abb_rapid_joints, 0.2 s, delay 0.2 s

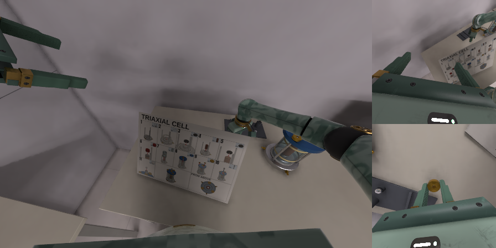R joints 68 41 -83 76 100 -91 40, 517 -285 896, 0 -1 -100, -39 92 -1, 29. L joints 80 72 -30 135 -115 93 -25, 397 230 1347, 69 -45 -57, -71 -59 -39, 110. Torso joints 409. Base. Camera 123 -3 1446, 68 -3 -74, -4 -100 0
T_ROB_R: MoveAbsJ [68.3,41.0,-82.7,76.2,100.1,-91.3,40.3], vmax, fine, tool0;
T_ROB_R: g_MoveTo 29.0;
T_ROB_L: MoveAbsJ [80.3,71.8,-29.8,135.2,-115.5,93.2,-24.5], vmax, fine, tool0;
T_ROB_L: g_MoveTo 110.0;
Set_torso [409.3];
Set_base [0.0,0.0,0.0];

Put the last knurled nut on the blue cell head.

T_ROB_R: MoveAbsJ [76.8,54.0,-83.0,97.0,111.2,-102.5,35.1], vmax, fine, tool0;
T_ROB_R: g_MoveTo 19.0;
T_ROB_L: MoveAbsJ [80.1,71.9,-29.8,135.3,-115.4,93.0,-24.5], vmax, fine, tool0;
